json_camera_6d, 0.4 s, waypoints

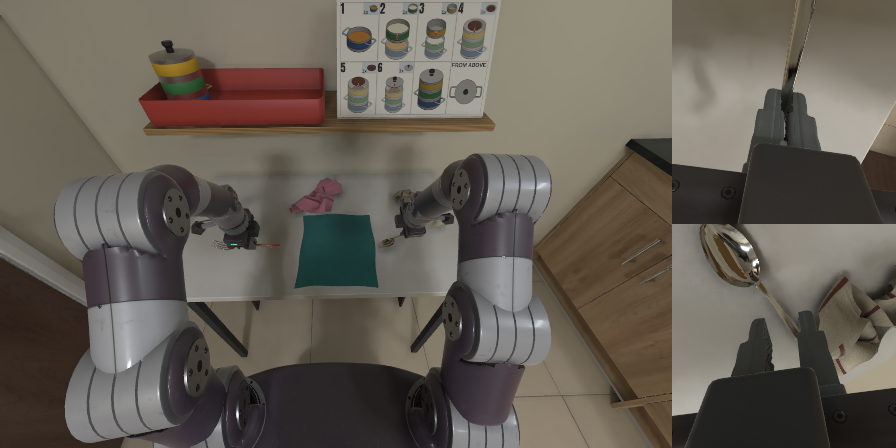R 220 13 805, 3 25 97, -10 -96 26, 24. L -247 58 726, 0 47 88, 0 88 -47, 7. Base. Head 0 48. Camera 686, 0 -67 -74
{"right": {"position": [0.220, 0.013, 0.805], "rotation": [-0.994, 0.106, -0.001, -0.102, -0.961, 0.256], "gripper": 0.024}, "left": {"position": [-0.247, 0.058, 0.726], "rotation": [1.000, 0.003, 0.002, -0.001, 0.882, -0.471], "gripper": 0.007}, "base": [0.000, 0.000, 0.000], "head": [-0.001, 0.838]}

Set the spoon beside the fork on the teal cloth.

{"right": {"position": [0.218, 0.015, 0.822], "rotation": [-0.962, 0.238, -0.133, -0.273, -0.822, 0.499], "gripper": 0.024}, "left": {"position": [-0.247, 0.057, 0.726], "rotation": [1.000, 0.003, 0.002, -0.001, 0.882, -0.471], "gripper": 0.004}, "base": [0.000, 0.000, 0.000], "head": [-0.002, 0.838]}
